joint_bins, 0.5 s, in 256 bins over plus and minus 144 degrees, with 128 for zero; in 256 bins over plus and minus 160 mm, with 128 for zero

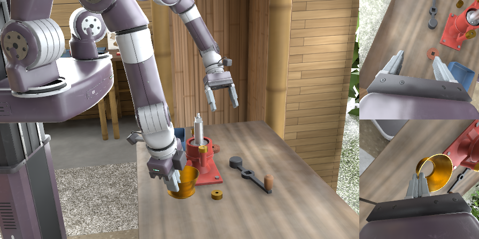R joints 14 13 83 73 69 22 -62, 354 -179 90, 11 33 -94, 30 88 35, 5. L joints 29 45 41 64 52 47 42, 498 284 144, 23 -52 -82, -92 -39 -1, 76. Torso joints 834. Base. Camera 453 -956 552, -9 93 -35, 100 8 -5

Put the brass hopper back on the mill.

114 118 109 148 120 129 151 10 128 128 128 128 128 128 128 207 128 128 128 128
